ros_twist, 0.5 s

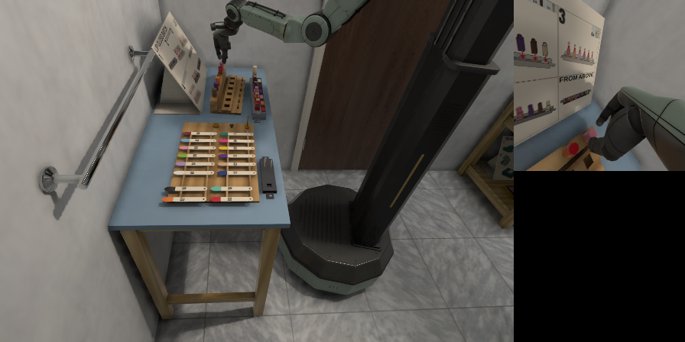R 692 -311 877, -1 0 -100, 62 -78 0, 14, tips 19 33 148, 20 80 150, 8 52 90, -14 48 80. Base. Camera 328 937 1415, 9 -71 -69, -98 -18 6

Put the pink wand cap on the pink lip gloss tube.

twist: {linear: {x: 0.002, y: 0.001, z: -0.035}, angular: {x: 0.01, y: -0.01, z: 0.00}}
gripper: {position: 0.014}
thumb: {thumb_x: 0.000, thumb_y: 0.000, thumb_z: 0.000}
index: {index_x: 0.000, index_y: 0.000, index_z: 0.000}
middle: {middle_x: 0.000, middle_y: 0.000, middle_z: 0.000}
ring: {ring_x: 0.000, ring_y: 0.000, ring_z: 0.000}
cmd_vel: {linear: {x: 0.000, y: 0.000}, angular: {z: 0.000}}
